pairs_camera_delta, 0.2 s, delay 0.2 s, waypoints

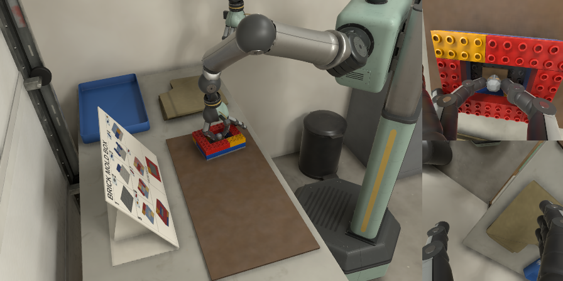R 108 -405 1592, 6 77 64, -52 57 -64, 126, tips 0 -75 145, 23 74 147, 0 74 147, -23 74 147. L 30 -22 1419, 15 73 67, -89 39 -22, 18, tips 0 20 144, 23 -96 134, 0 -15 146, -23 -82 144. Base. Camera 938, -6 -77 -64

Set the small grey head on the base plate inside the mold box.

R: position x=+1 y=-1 z=+0 rotation rx=+0.0 ry=-0.1 rz=+0.1 | L: position x=+1 y=+6 z=+5 rotation rx=-0.8 ry=+0.0 rz=+0.2 grip=-14 thumb thumb_x=+0 thumb_y=-11 thumb_z=-4 index index_x=+0 index_y=-6 index_z=-5 middle middle_x=+0 middle_y=+15 middle_z=-6 ring ring_x=+0 ring_y=-3 ring_z=-2 | base forward=+0 left=+0 turn_left=+0.0
